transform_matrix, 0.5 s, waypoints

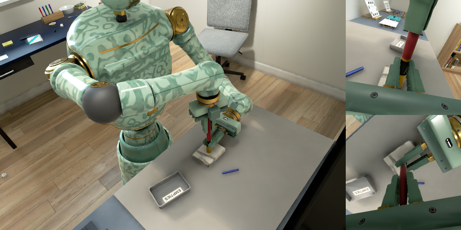R 460 2 151, 0 0 -100, 36 93 0, 14. L 460 1 74, 3 -99 -16, -100 -3 1, 13. Base. Camera 813 -428 741, -57 46 -68, 70 70 -11
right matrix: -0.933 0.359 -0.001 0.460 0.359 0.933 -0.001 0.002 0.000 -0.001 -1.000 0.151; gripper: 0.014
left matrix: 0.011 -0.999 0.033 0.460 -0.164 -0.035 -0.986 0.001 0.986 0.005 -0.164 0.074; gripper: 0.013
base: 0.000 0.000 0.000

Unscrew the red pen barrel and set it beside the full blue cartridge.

right matrix: -1.000 -0.024 -0.001 0.460 -0.024 1.000 -0.002 0.002 0.001 -0.002 -1.000 0.150; gripper: 0.009
left matrix: 0.013 -0.999 0.049 0.460 -0.164 -0.051 -0.985 0.001 0.986 0.005 -0.164 0.074; gripper: 0.008
